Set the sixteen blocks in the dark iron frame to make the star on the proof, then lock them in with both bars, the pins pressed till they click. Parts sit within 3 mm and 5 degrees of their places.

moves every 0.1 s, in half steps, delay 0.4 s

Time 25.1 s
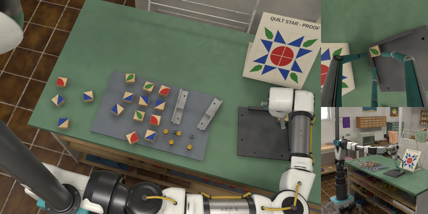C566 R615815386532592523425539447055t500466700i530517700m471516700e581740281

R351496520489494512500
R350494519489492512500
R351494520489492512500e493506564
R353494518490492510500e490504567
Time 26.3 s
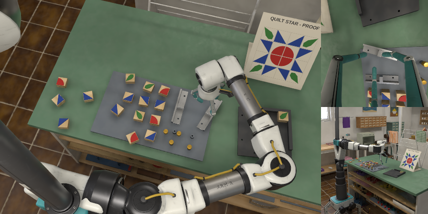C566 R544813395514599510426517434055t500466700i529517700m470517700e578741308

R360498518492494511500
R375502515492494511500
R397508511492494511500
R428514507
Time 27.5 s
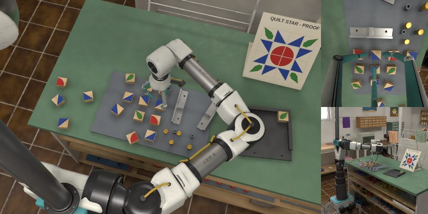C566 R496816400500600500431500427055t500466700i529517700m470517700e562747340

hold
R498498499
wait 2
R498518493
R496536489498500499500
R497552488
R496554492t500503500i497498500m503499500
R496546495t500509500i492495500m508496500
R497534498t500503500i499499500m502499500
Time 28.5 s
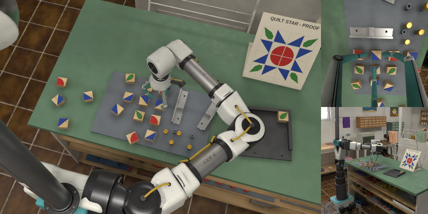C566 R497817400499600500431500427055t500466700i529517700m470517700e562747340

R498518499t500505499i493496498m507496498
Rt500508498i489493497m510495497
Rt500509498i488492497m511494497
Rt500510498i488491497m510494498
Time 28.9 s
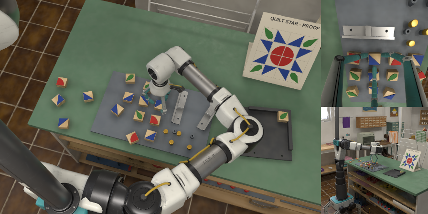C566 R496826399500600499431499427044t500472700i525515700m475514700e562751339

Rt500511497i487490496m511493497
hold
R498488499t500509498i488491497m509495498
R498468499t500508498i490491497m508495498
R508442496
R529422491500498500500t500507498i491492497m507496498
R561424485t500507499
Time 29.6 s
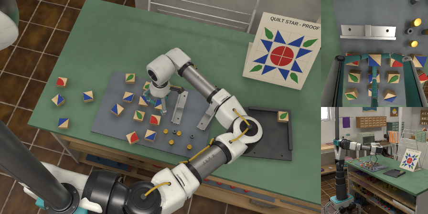C566 R496828399500600500432500427040t500473699i523515699m479512699e561752339

R597442477500496500500i492492498m506496498
R620468472500496500500t500507499
R635484468e554480400
R638492468500496500500
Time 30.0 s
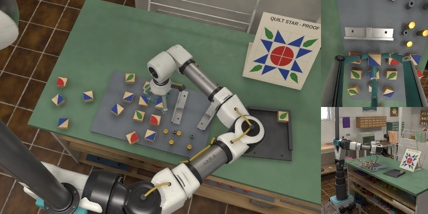C566 R498821399500600500432500427041t500473699i524515699m479512699e563749338

R641496467500496497500m505497499
R639498466500496497500
R638498468500496497500
R640496469501496498500
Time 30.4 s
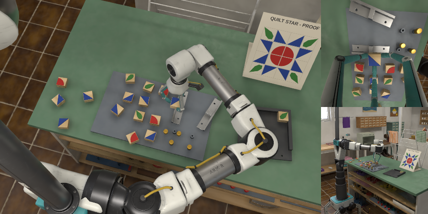C566 R515814395499600500433499426041t500472699i524514699m479512699e571745325

R640496469501496498500
R641496467501496498500
R639498466
R639498466498496499500
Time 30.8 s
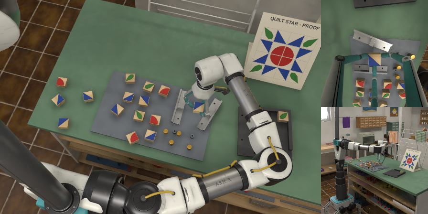C566 R536814391500600500435500424041t500472699i524514699m479512699e577743310

R639496466500496500500
R641496467501496498500
R641496467501496498500e504488468
R639496466500496497500
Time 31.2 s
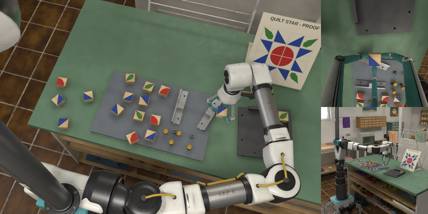C566 R559814386500600500436500423041t500472699i524514699m479512699e580742298

R640496469500496497500
R637496469501496498500
R633496468501496498500
R616502471501496498500
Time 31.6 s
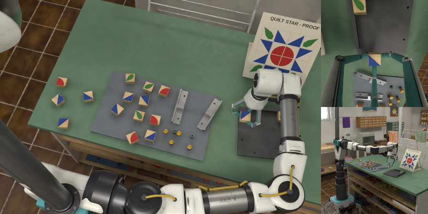C566 R585814380499600500438500421041t500472699i524514699m479512699e581741291

R592510476500496497500
R563516485
R534516490
R514510495
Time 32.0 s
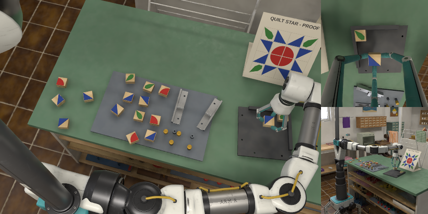C566 R605814376499600500440499420041t500472699i524514699m479512699e581740290

hold
R497500498501500498500t500507499i492492498m504497499
R497498498
hold
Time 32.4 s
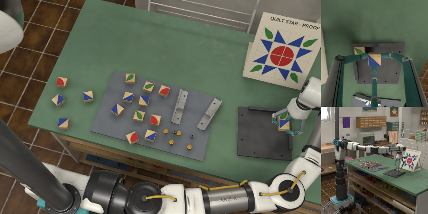C566 R620816373500600500442499419041t500472699i524514699m479512699e581741292

hold
hold
hold
hold
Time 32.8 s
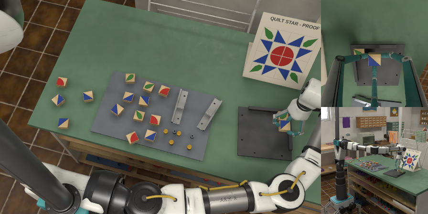C566 R622817373500600500442500419041t500472700i524514700m479512699e581741292

R496496499
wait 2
R497512498t500511497i489489496m508494497
R498530496t500512497i488488496m509493497
R498544496499498502500
R500546497i487488495
R498536499t500511497
R497524498t500508498i490491497m506495498
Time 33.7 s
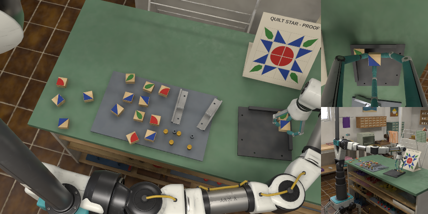C566 R622817373500600500442500419041t500472700i524514700m479512699e581741292

Rt500503499i497497499m502499499
R497504498t500499500i501500500m500501500
Ri502501500m499501500
Rt500499500i502501500m498501500
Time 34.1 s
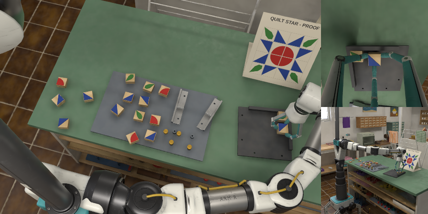C566 R622824373500600499442499418040t500472699i524513699m479511698e581743293

Rt500498500i502501500m498501500
Rm498501500
Rm497502500
R496496499504500498500
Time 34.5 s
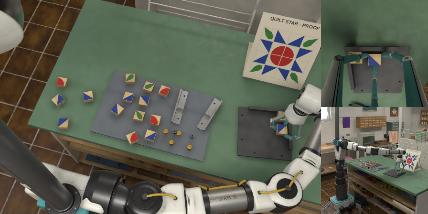C566 R622827373500600499442499418043t500470699i526514700m478512698e581744293

R495494496514500491500m498502501
R493490492527500480500
R491488488536500474500m499501501
R488488486541500471500t500502500i497499500m502499500
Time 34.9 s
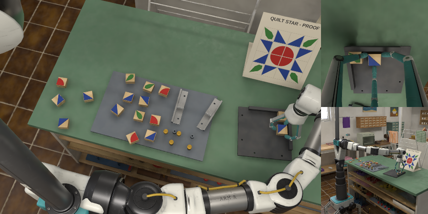C566 R622827373500600500442499418048t500469699i528515700m476514699e581744293

R488490489540506472500t500505500i495498500m504497500
R492492491536512474500
R495492504527522480500i497498499m503498499
R499496514517530487500t500506499i491495498m509495498
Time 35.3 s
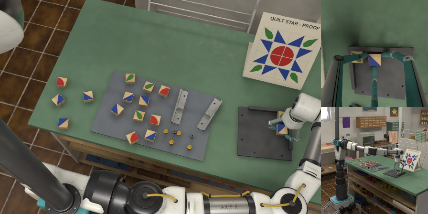C566 R622826373510599513443517419050t500469699i528515700m473516700e581742282

R503498522509526494500t500502500i498498500m503499500
R505500524t500499500i502501501m498501501
R505498516
Rm497501500
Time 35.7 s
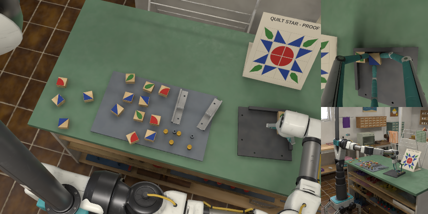C566 R622825373525592530441539429039t500474699i522513699m478513699e580738267

hold
R499496502
Ri499499500m501500500
Rm501499500
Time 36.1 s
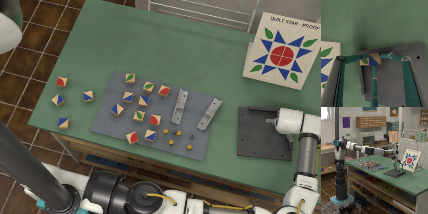C566 R624825376529591530435542436040t500474699i523513700m477513700e581739269

Ri499498499
Ri498497499m501499500
R494494495t500497500i502499499m498501500
R484488488i502499500
R478470486t500494500i505501500m495503500
R474442491t500495500i505503500m495503500
R456430500497500500500
R422436512495500504500
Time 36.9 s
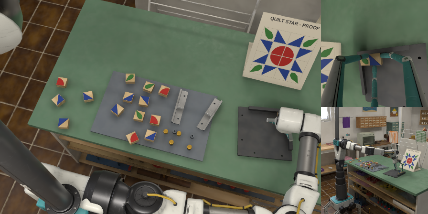C566 R624825377529591530435542436042t500473699i524514699m476514700e581739270

R387458519494500505500i500501500
R365476525494500505500
R358488524494500505500
R355494525492500507500
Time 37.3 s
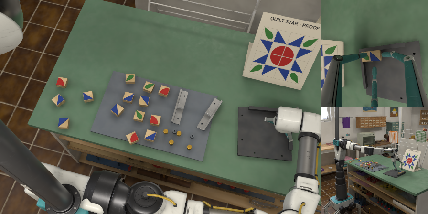C566 R621820376529591530436542436053t500467699i529516699m471517700e580738267

R354496527494500508500e506508549
R355496525494500508500e503506560
R355496525494500508500
R353496524492500507500
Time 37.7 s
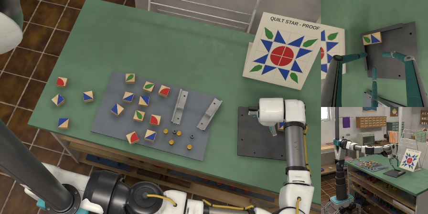C566 R601813379527592527435538435055t500466699i529517699m470517700e581738270

R353496524492500507500
R355496525494500505500
R355496525494500505500
R355496525495500506500
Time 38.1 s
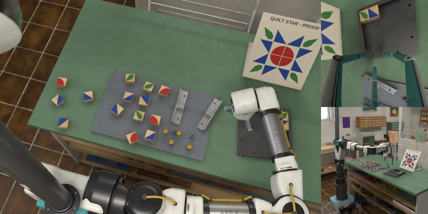C566 R580813382524594524433534434055t500466699i529517699m470517700e581739279

R355496525494500508500
R355496525494502508500e473516607
R353496524492500507500e467514612
R353496524492500507500e460512615
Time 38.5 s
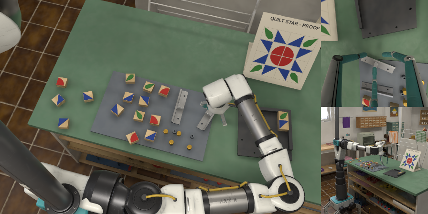C566 R557813386521596521432530433055t500466699i529517699m470517700e581742293

R353498524494500505500e453516614
R355498525495500506500e443516615
R355496525495500506500
R355496525494500508500
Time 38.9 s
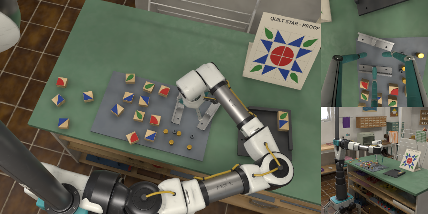C566 R531813390517597517431524432055t500466699i529517699m470517700e576745311

R356496523492500507500
R355498525492500507500
R355498525494500505500
R353498524495500506500
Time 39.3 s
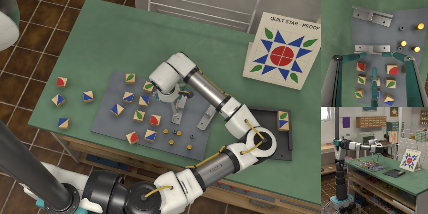C566 R507813394514598514430520431055t500466699i529517699m470517700e567747331

R355496522495500506500
R355496522495500506500
R355496525495500506500
R355498525495500506500
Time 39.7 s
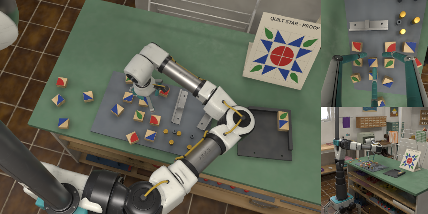C566 R484813398510599510429514431055t500466699i529517699m470517700e553750349

R355498525495500506500
R356498523495500506500
R358498524495500506500
R362498522497500508500
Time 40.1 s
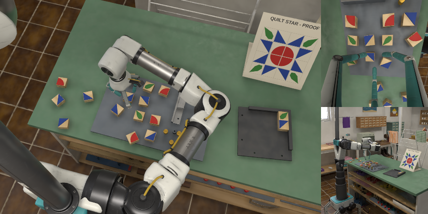C566 R460813402507600506429510430055t500466699i529517699m470517700e536752363

R379506520497502508500
R405518514497502508500
R436526510
R466524505
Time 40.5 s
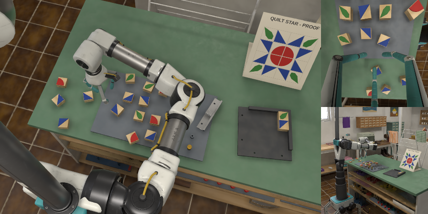C566 R437813406504600503429505430055t500466699i529517699m470517700e516753372

R484516501
hold
hold
hold
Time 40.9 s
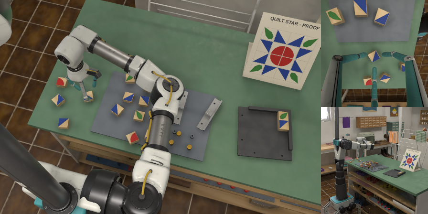C566 R420815409501600500428501431055t500466699i529517699m470517700e501754376

hold
hold
hold
R498500499
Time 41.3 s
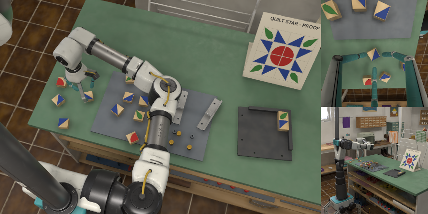C566 R418817409500600500428500431055t500466699i529517699m470517700e500756376

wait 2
R502520501498500499500
R504542505
R504558505
R502560504t500502500i498499500m503498500
R500548500t500508500i493496500m507495500
R498534499t500511500i490494500m511494500
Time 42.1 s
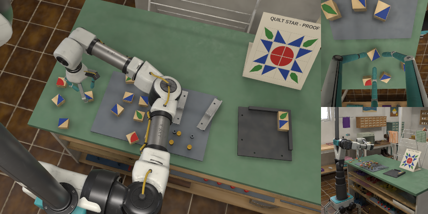C566 R418819409500600500428500431055t500466699i529517699m470517700e500756375

Rt500501500i498499500m503499499
Rt500504499i496498499m507495498
Rt500508497i492495497m511490496
Rt500511497i489494496m512490496
